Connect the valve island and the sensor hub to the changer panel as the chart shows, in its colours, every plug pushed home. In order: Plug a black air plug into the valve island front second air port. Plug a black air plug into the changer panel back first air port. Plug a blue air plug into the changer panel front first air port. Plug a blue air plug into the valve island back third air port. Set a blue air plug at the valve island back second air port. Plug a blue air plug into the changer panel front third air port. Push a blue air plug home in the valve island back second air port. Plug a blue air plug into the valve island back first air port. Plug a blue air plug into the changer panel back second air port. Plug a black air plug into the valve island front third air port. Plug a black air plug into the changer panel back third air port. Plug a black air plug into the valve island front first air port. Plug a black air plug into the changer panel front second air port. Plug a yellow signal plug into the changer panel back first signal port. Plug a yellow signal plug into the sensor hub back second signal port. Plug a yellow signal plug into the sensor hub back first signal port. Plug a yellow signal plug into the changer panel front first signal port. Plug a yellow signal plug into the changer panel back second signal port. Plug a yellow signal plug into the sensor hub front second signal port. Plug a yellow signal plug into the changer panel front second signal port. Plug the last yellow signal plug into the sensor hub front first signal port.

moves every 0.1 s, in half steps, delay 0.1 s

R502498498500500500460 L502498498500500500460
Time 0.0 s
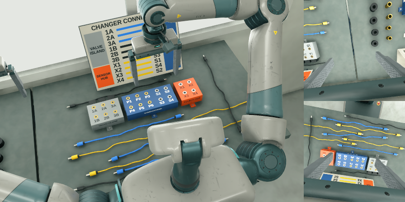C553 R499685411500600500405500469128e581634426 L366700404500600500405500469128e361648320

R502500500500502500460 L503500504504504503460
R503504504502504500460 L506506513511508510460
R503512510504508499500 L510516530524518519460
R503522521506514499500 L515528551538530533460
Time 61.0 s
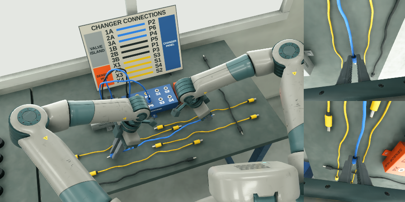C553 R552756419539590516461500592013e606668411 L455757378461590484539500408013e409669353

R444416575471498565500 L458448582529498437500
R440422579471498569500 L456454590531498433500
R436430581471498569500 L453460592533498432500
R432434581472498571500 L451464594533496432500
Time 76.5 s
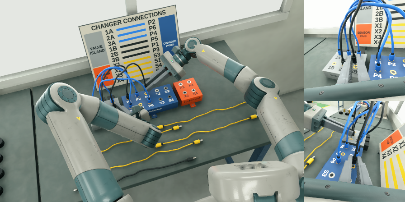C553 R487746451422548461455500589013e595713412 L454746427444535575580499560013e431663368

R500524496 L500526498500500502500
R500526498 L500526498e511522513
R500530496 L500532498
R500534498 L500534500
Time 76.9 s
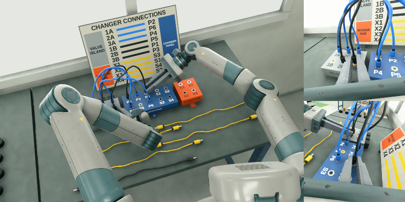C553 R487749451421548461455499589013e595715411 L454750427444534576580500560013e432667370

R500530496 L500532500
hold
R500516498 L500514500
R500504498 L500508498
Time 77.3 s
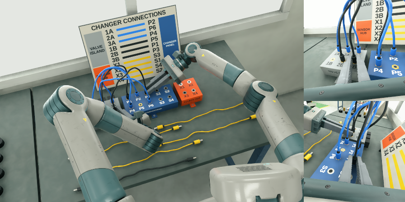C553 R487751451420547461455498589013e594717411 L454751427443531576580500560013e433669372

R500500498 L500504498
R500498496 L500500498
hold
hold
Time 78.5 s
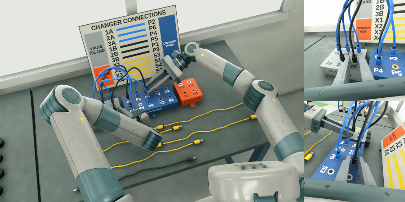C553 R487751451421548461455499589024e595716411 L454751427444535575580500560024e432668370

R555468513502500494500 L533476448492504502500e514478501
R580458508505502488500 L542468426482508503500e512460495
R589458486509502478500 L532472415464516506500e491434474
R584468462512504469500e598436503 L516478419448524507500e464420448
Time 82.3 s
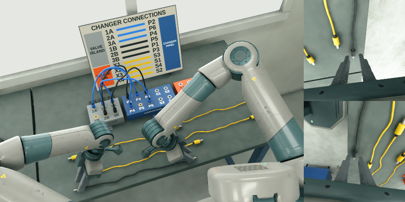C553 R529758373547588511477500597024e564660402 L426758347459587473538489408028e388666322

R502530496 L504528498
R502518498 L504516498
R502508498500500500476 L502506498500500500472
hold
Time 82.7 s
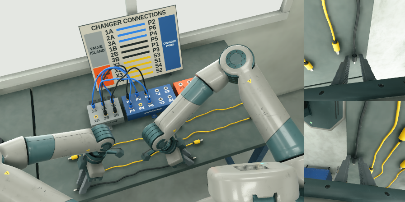C553 R529763373547588511477500597024e562664403 L426763347459587473538489408025e389669324

hold
L502500498
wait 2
R502496498 L502496498
R502484498 L502484498
R500466500500502504500 L500468500502500498500
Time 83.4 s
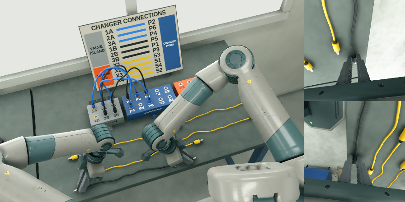C553 R529764373547588511477500597013e562665403 L426763347459587473538489408013e389669324

R489446513505508514500 L499444518507500488500
R477432529513518529500 L498430540511500475500
R462432544520528541500 L497430564516498461500
R453438558526536551500 L494438580520500451500e467504406
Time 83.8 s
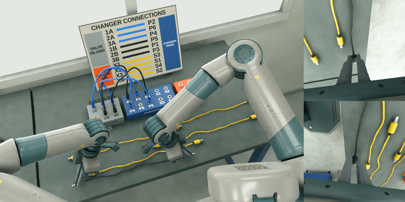C553 R526755376539591512483495598013e566659403 L426755350466591476538490408013e387667318

R445448563527540557500 L494448590523500445500
R443456569529540560500 L495454594525500443500
R443460569529540561500 L495458596525500443500
R442464571529540561500e562480501 L495464596525500443500
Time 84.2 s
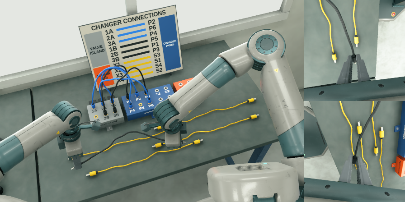C553 R517747386514597520508479597013e579651403 L424747365495599487535490407013e382668304

R443466569529540561500e552488503 L497468596525500443500
R442470571529540561500e540498504 L497470596527500441500
R442472571529542561500 L499474596527500441500
R440476573529542562500 L499474596527498441500
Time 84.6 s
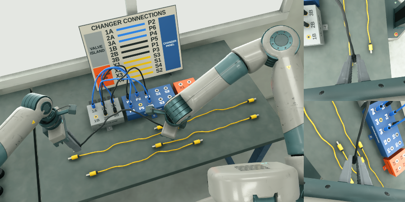C553 R508742397488593535538472588013e588648403 L424742380527596500531491405013e380673299

R440478573529542562500 L501478598527498443500
R440480575529540560500 L503480598525498443500
R438482577529540560500 L507484600525498443500
R438486581531540560500e471576523 L511486601525498443500e509542557
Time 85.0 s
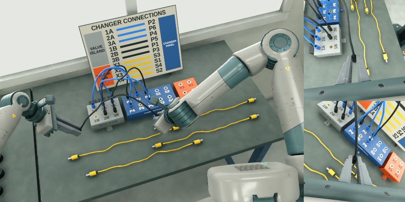C553 R498739409470579553566477572013e590653406 L423739396556582512529494405013e379679301

R436490585531540560500e459586522 L517492599525498443500e515548565
R434496589529538558500e453592520 L525498597525498447500e520554573
R440508589524532547500e453590516 L540508584520498457500e521554569
R446518585518524535500e461578512 L551518569516498467500e521550559
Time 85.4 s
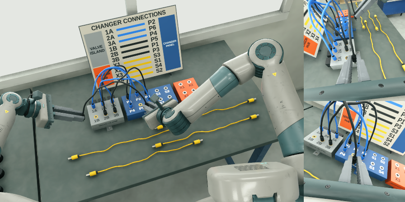C553 R487738423461558571585492553013e585666409 L426738412578559522529498404013e381686311

R461522568513514521500e470558507 L552522545
R476520549507506510500 L545520524
R489512527 L530512509
hold
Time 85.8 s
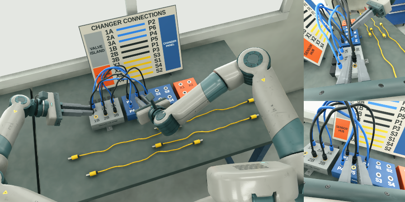C553 R480742434461549578589499545013e580676410 L433742419584549525529500404013e383692318

hold
L504498498
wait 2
R506506498500500502500 L502506502500500496500
R508516498502500502500 L500516506498500494500
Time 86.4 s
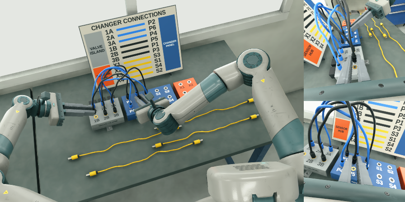C553 R480742435461549578589499545013e579677411 L434742420584549526529500404013e383692319

R508524500 L500524506
R506526500 L502526504
R504526500 L502524500
R502524498 L502524498
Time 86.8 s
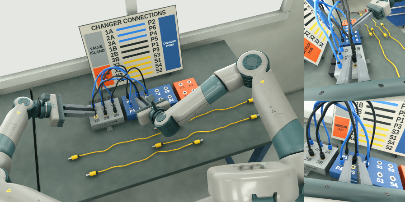C553 R480746436460548578589500545013e580680411 L434746421585547525529498404013e384695321

R502524498 L502524496
R502526498e490518500 L502526498
R502530498 L502530498
R502534498 L502534498
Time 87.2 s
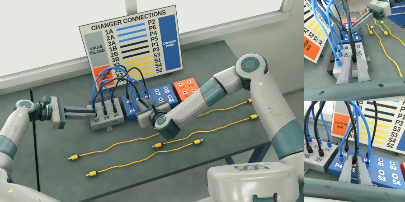C553 R481749435460547579589500545013e579683411 L434749421585546525529499404013e384697321

R502530498 L502530498
hold
R500512498 L502514498
R502506498 L502504498
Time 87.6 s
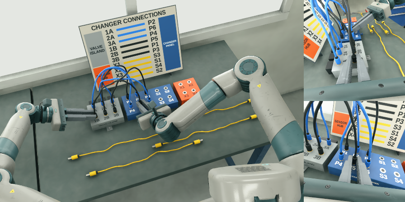C553 R481751435460545580589500545013e579685411 L434751421586545526530499404013e385699322

R502500498 L502500498
R502498498 L502498498
hold
hold
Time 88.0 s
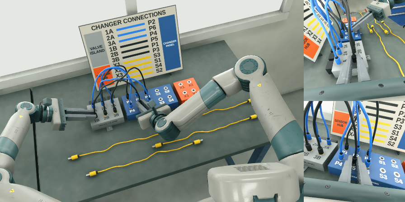C553 R481751435460547579589500545013e579685411 L434751421585546525529499404013e385699322

R502498498500500500511 L502498498500500502511
hold
hold
hold
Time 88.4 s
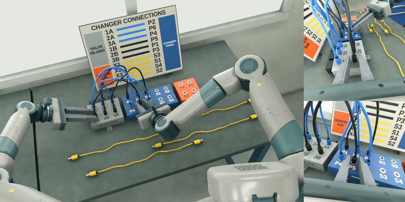C553 R481751435460547579589500545024e579685411 L433751421585546525529498404024e385698321

R502496496 L500496496
R507490486 L490490494
R517482473498500500500 L477480489
R541468450496496494500e522464501 L457468476500500506500e489478481
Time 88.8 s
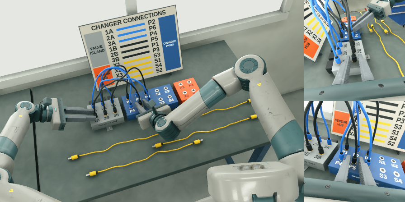C553 R481751435460547579589500545024e579684411 L433751420585547525529498404024e384698321

R569458435495492488500e544442500 L448458459499498512500e484464463
R601460439489484475500e580416498 L469458442497496526500
R627470452484476463500e616404494 L499468432494494538500
R643482473480468455500e643398483 L537480434492494546500
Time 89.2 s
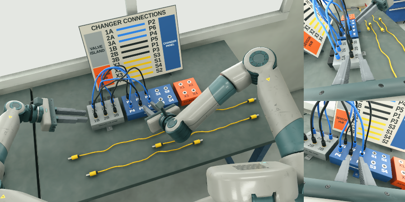C553 R492745426460553575586494550024e585677412 L426745414580554526531500405024e382693315

R651492489476466449500e655398474 L561490439491496552500
R650500501475464447500e648402461 L578498452489496554500
R648504507473464445500e634406453 L586502460487496553500
R648506511473462445500e617412446 L594504471485498553500
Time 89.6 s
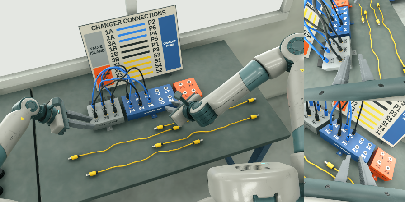C553 R515744425465572561571479567024e608661408 L435744405562575524533503406024e380683305

R647508515473462445500e597420445 L597506481483498553500
R645508519475462447500e586450454 L600508493481498553500
R645510523475462445500e576482468 L602510501477500553500
R643512525475462445500e569510481 L604512509475500553500
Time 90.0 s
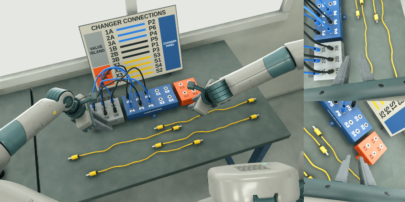C553 R538746428479587544548470583024e626648400 L451746403537591517533504406024e385670315

R645516525473462443500e557524491 L605512513475502553500
R645516525473462443500e540520494 L609514515475502553500
R645516525473460443500e532528500 L611514516475504553500
R645516527475460443500e524534505 L613514516475504555500
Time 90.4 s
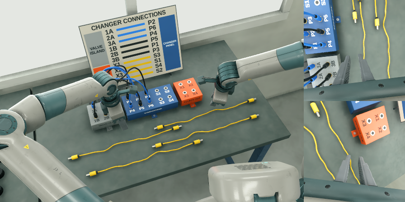C553 R561748433499596529520472594024e637650397 L467748405509600502532499405024e403655340

R643516529475460443500e516534509 L613514516475504555500
R643516529475462443500e513544513 L615516516475504553500
R641514531477462443500e505542514 L613516516475504551500
R627512526479466447500e507550516 L605514513478504547500
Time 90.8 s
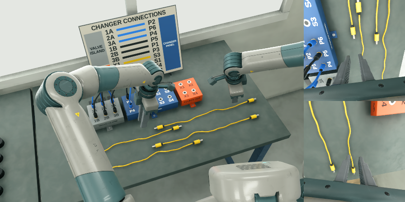C553 R581751437521596519495482598024e641655398 L483750408483598489531495405024e436648365

R609510525482470453500e503542514 L592512511480504541500
R581506518486478465500 L570508507486502531500
R555504513491484476500 L546504504491502522500
R530500505 L522502501
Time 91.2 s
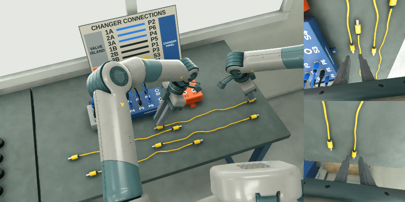C553 R601754442543589514474498596024e643661399 L500753411459588477531490405024e467653378

R512498501498496492500 L508500498
R502496498500498496500
L500498498500500500500
hold
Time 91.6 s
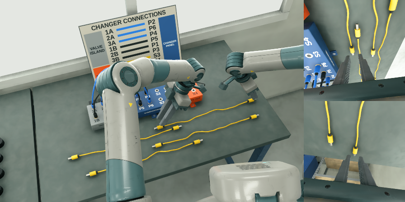C553 R603754443547587514471500596024e643662400 L502753411456586476531490405024e473655379

R500498498
hold
R498498498
R496498498 L496498498
L494498498
hold
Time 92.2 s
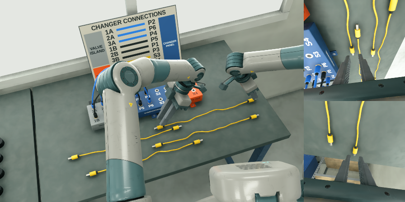C553 R603754443547587514471500596024e643662400 L502753411455586476531490405024e473655379

hold
hold
hold
R496506496 L498510498500502498500
R494516496 L498520498
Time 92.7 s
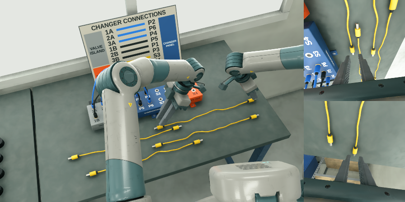C553 R603754443547587514471500596024e643662400 L501753411455586476531490405024e473655379

R494530496 L498534498500502496500
R496538496502500502500 L500540498
R498540496 L500540498500502498500
R500534498 L500536498
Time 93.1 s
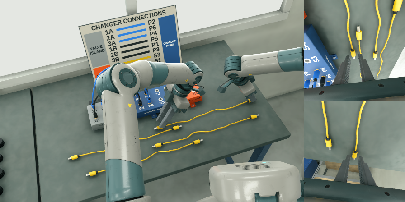C553 R602759443546587514471500596024e642664401 L501758411457587477530489405024e472657380

R498526498500500500500 L500526498
R498518498 L498518498
hold
R498504498500500500476 L498504498500500500475
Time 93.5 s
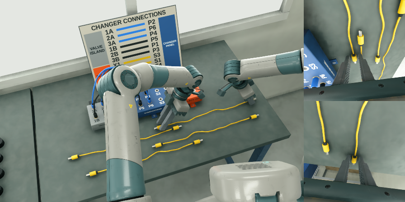C553 R603763443546588514471500596024e642667402 L501763411457587477529489405024e472661381

hold
L500500498
hold
hold
hold
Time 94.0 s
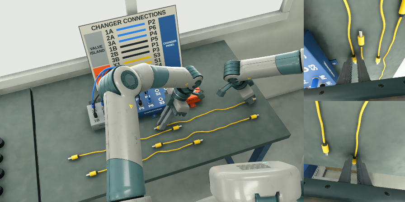C553 R602764443546588514471500596013e642668402 L501763411456587477529489405013e473661381

R500494496 L498496498
R500482496 L498482498
R500464498498500504500 L498466498504498498500
R492444510495500516500 L498446504516488493500
R485432521491500530500 L498436510531476483500
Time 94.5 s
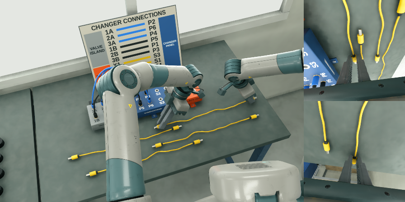C553 R603761443545588514471500596013e642667402 L501761411457587477529490405013e472660381

R476434533488500545500 L495436518543464476500
R470442541485500553500 L493446522552458468500
R466452544483500559500e549516476 L495456526558454467500
R462460544483500561500e539524484 L495462528560452465500
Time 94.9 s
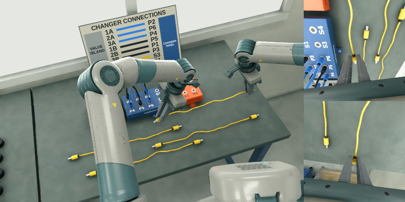C553 R600752447527596508471500596013e650665397 L501752414468594490543505410013e462649375

R458466544483500561500 L497468528560452465500
R454470544485502561500 L499470530560452465500
R448472541485502561500 L500474532560452467500e440474459
R444474539485502561500 L502476534560452467500e449488469
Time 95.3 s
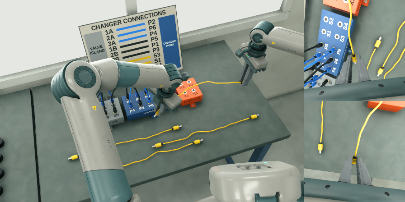C553 R592746455490599496471501596013e656669395 L500747420487597520570524433013e449639366

R436476537483500561500 L504478538560450467500
R428478535483500561500 L508478540560450467500
R418480532483500559500 L510480547560450467500
R406482529485502559500 L513482553560450467500
